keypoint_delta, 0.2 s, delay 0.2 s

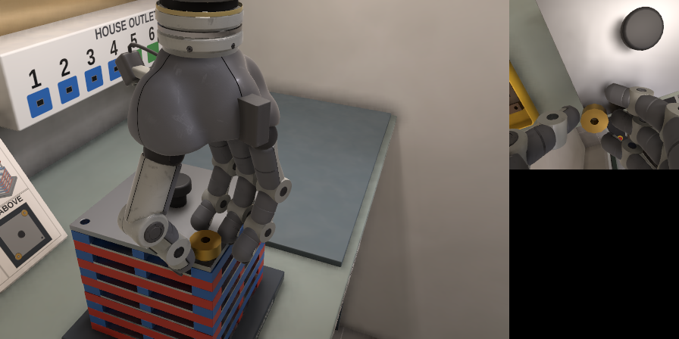R -35 261 317, 0 100 0, 70 0 71, 33, tips 0 -28 176, 30 20 176, 0 29 178, -30 20 176. Base. Camera 462, 2 51 86, 100 -4 0

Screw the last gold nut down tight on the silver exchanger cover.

R502499500540501478458501521t500495500i500510502m500501500r500510503 B500500500
